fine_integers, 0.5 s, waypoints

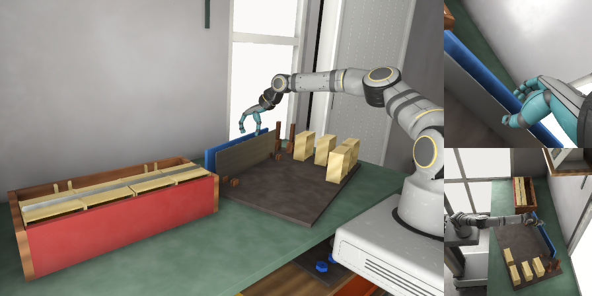R 682 -54 160, 3 1 -100, 96 26 3, 45, tips 13 11 104, 20 67 105, 5 68 106. Base. Camera -88 700 428, 74 -60 -30, -62 -78 2
68233,-5403,15960,18964,24826,473,4452,1308,1062,10429,2008,6742,10549,539,6805,10557,0,0,0

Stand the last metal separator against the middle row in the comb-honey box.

68167,-4988,16038,18935,24816,438,4429,1314,1047,10429,2006,6764,10550,540,6766,10560,171,-966,9
